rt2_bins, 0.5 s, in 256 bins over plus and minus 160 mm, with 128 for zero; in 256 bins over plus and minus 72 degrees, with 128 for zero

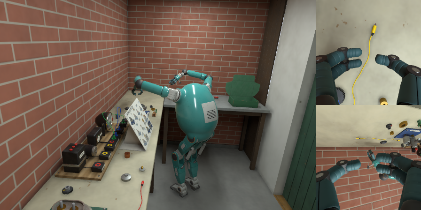R 533 -119 241, 28 75 -59, -92 38 5, 26, tips 0 -22 129, 12 21 130, -12 21 130. L 681 244 117, 38 -17 -91, -44 -90 -2, 23, tips 0 21 130, 12 -19 131, -12 -19 131. Base. Camera -1324 1451 752, 76 -57 -31, -59 -80 4

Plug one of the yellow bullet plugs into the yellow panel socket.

0 128 128 128 128 128 128 202 128 128 128 128 128 128 128 128 128 151 121 84 141 108 104 209 128 128 128 128 128 128 128 128 128 128 128 128
